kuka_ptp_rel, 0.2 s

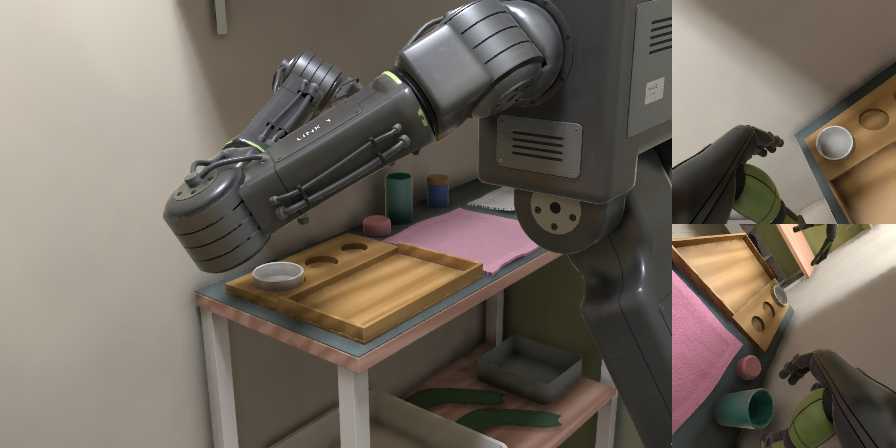R joints 45 47 -33 80 89 -77 -80, 546 -290 144, 31 0 -95, 4 100 1, 69, tips 15 5 125, 24 89 126, 6 89 125, -10 40 66, -22 39 60. L joints 45 50 -50 134 37 -95 63, 417 182 177, 0 0 -100, -100 0 0, 96, tips 15 12 123, 21 -106 124, 4 -106 125, -13 -107 122, -28 -104 102. Torso joints 464. Base. Camera -428 955 544, 65 -69 -33, -74 -67 -4

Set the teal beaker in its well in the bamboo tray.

R: PTP_REL {A1 -0.48, A2 -1.33, A3 -0.40, A4 -2.54, A5 -0.61, A6 1.03, A7 -2.13}
R: GRIP(68.9)
